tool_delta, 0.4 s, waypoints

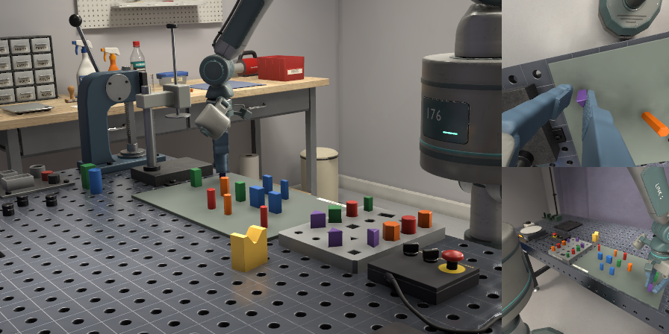R -87 382 1582, 0 100 0, 18 0 -98, 23. Base. Camera 425, -1 24 97, 100 4 0

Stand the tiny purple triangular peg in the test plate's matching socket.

R500499500500500500477 B500500500
